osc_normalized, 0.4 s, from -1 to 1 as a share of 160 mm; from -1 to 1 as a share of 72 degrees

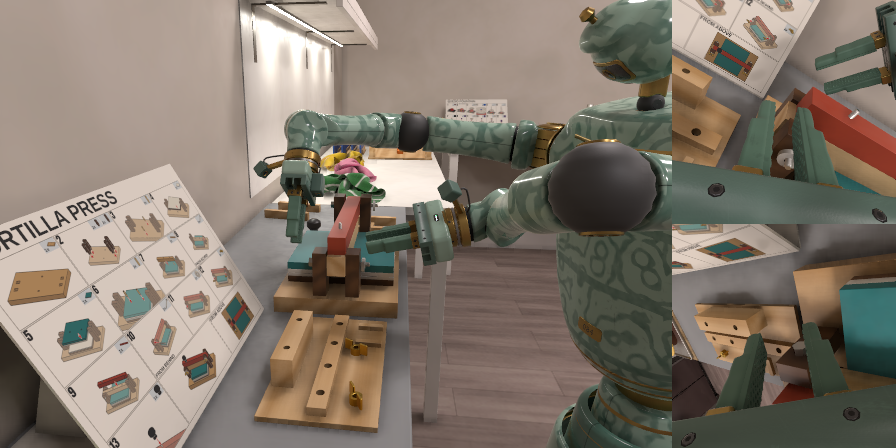R 671 -147 133, 18 53 -83, -25 -79 -56, 30. L 549 -50 141, 93 -29 -23, -21 -93 31, 16. Base. Camera 743 675 397, -17 -94 -29, -98 18 -1

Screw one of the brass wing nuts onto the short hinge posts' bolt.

[-0.087, 0.009, -0.073, 0.054, -0.015, -0.002, 0.45, 0.155, 0.409, -0.144, -0.252, 0.409, 0.182, 0.71, 0.000, 0.000, 0.000]
